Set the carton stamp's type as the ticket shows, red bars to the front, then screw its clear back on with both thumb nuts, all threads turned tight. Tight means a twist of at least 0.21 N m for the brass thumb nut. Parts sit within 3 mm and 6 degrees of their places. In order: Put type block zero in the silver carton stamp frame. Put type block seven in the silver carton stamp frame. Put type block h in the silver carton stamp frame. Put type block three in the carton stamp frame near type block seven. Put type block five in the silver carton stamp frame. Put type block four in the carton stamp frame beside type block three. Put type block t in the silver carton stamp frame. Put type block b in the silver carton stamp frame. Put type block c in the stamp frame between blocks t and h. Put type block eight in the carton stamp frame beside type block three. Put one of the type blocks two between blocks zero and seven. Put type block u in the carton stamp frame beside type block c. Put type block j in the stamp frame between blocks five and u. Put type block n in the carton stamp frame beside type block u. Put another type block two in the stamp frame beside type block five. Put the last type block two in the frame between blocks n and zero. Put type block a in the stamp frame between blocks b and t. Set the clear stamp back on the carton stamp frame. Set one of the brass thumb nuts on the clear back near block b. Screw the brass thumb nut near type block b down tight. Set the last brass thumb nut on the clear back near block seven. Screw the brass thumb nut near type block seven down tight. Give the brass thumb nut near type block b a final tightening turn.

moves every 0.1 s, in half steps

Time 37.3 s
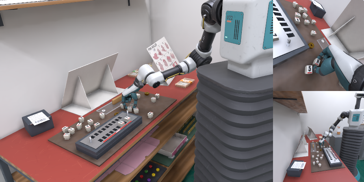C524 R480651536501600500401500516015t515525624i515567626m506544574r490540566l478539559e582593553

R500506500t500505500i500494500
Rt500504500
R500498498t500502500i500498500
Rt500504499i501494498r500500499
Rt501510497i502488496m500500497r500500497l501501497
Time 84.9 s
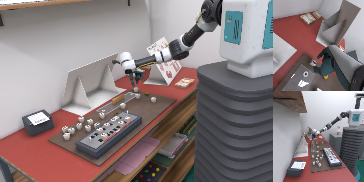C524 R488643602500600500551500586018t515524624i515570625m507544575r490540566l478539560e553580560

R502510502
R501526504
R502536502
R502534500t500505500i500495500
R502524498t500501500i500498500
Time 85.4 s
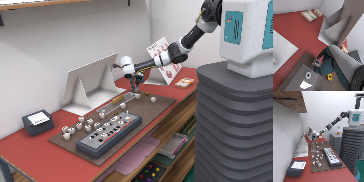C524 R488650603500600500551500586015t515526624i515568625m507544575r490540566l478539560e551583555

R502512498t500506499i500495499m500500499r500500499l500500499
R500502498t500503500i500496500m499500500r500500501l501500500
Rr500500501
Rt500502501r500500501
Rt500503500i500496500
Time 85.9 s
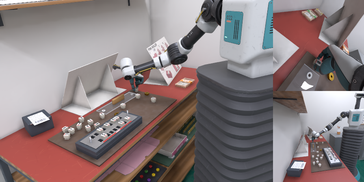C524 R488652603500600500551500586009t515530624i516564625m506544574r490540566l479539560e550584554

Rt500504500i500496500
Rt500503499i500496499r500500499
Rt501508497i501491497m500500497r500500497l500500498
Rt501513495i502487495l500500497
Rm500500497r500500497
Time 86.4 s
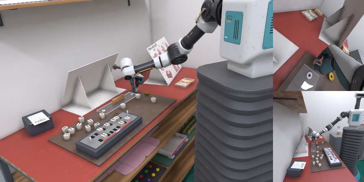C524 R488652603500600500551500586005t515532624i516561625m506544572r490540564l479539557e550584554

R502478498t501513496m500500497r500500497l501500497
R502448498m500500497r500500497
R496436483500490502500m500500497r500500497l501501498
R489452456500474500500m500500497r500500497l500500498
R479476425498456500500
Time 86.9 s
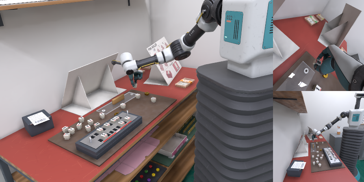C524 R486642598500600500540500592005t515532623i516561625m506544568r490540560l479539554e555580560

R469486397498438500500m500500497r500501497l500500498
R461490378500426500500
R460490372500422500500m500500497
R459490374500422500500m500500497r499501499l500501499
R459492374500422500500
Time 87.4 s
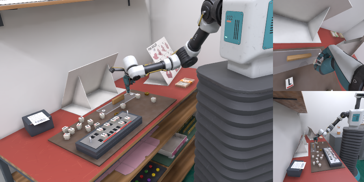C524 R476640567500600500475500597005t515532623i516561625m506544563r490541557l479540552e563589554

R459492376498422500500
R459492374498422500500m500501500r500501499l500501499
R459490376500422502500
R459492374500422502500
R459492376500422500500
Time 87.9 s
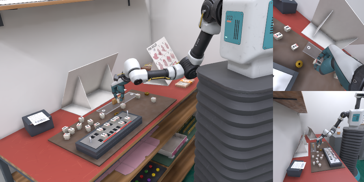C524 R465638535500600500418500558006t515532623i516561625m506545563r490542556l478541551e564600538

R459492374498422500500
R459492374498422500500
R459492374498422500500
R459494376498422500500
R459494374498420502500
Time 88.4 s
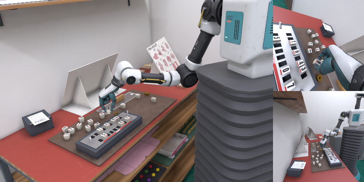C524 R454637503500600501400500491006t515532623i516561625m506545563r490542556l478541551e556604520

R461494374498422500500
R461492374498422500500
R461492376498424500500
R464494383498426500500
R470496400498436500500
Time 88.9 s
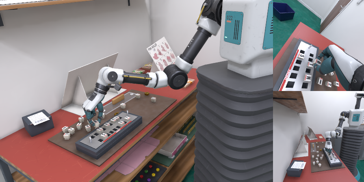C524 R443636472500600500428500431006t515532623i516561625m506545563r490542556l478541551e539597501

R479502427498454500500
R487512456500472500500
R498522482500488500500
R502522496
R504512500
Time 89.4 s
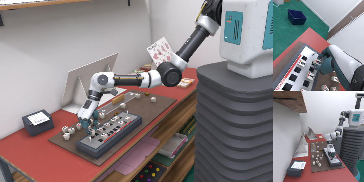C524 R440640464501600500441500419006t515532623i516561625m506545563r490542556l478541551e531591494

R502502498500500502500
R502498498
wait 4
R502496500
R504496500
R504496500
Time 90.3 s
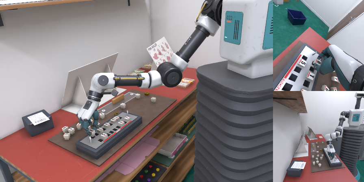C524 R440641464500600500441500419006t515532623i516561625m506545563r490542556l478541551e531591495

hold
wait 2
R502500500
R502504500502502498500
R504508500
R504508499
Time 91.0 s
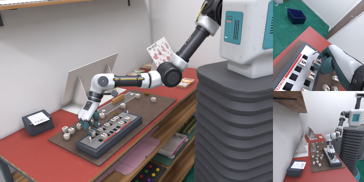C524 R440642465501600501440501420006t515532623i516561625m506545563r490542556l478541551e531591494

R504508499
R502508498
R502508498
R502506500t501509498i501490497r500501500
Rt500503499i500497499
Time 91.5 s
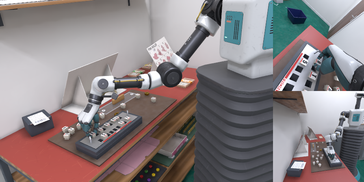C524 R440645464501600501440501420006t515533623i516562625m506545563r490542556l478541551e531591494

R504500500t500499500i500501500r500499500
R504498499t500497500i500503500r500499500
hold
hold
hold
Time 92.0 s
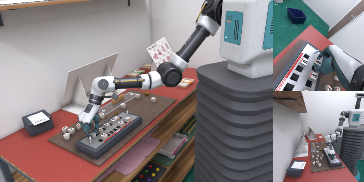C524 R440645464501600501440501420010t515530624i515564625m506545563r490542556l478541551e531591494

hold
R502484498
R502468498
R500450498m500500501r500500501l500500501
R502442500t500498500i500501500m500501503r500498503l501498502
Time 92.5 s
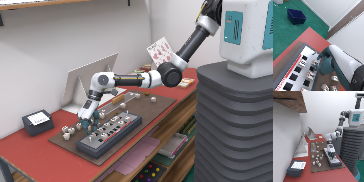C524 R440638464501600501440501420010t515530624i515565625m506545563r490542557l478541551e531591494

R502450500t500497501m500499506r500499506l501498505
R502464500i500502501m500497506l500499503
R502480498m500498506r500500503l500500503
Rm500501504r500500502l500501503
Rm500501504r500500502
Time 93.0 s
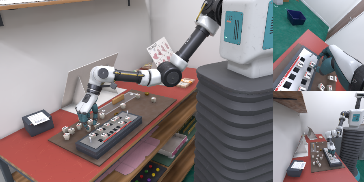C524 R440632464501600501440501420014t515527625i515568626m506544572r490540563l478540557e531591494

Rr500500502l500500502
Rr500500502
Rm500500501r500500502l500500501 B502500505
Rl501500501 B509501518
B517502536
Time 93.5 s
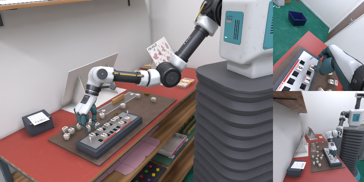C524 R439632458500600501443501418014t515527625i515568626m506544574r490540566l479540559e529591492

R497500496 B525503551
B529504559
B530504560
B526503553
B519503540
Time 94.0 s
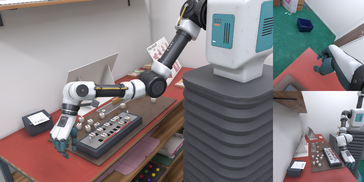C524 R429633417501600501461502408014t515527625i515568626m506544574r490540566l479540559e511591470

B510502522
hold
hold
hold
hold
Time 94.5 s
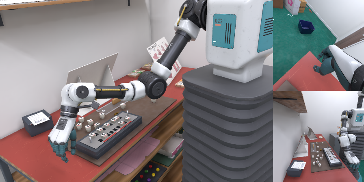C524 R430632414500600501463501407014t515527625i515568626m506544574r490540566l479540559e509591466

hold
hold
hold
hold
hold
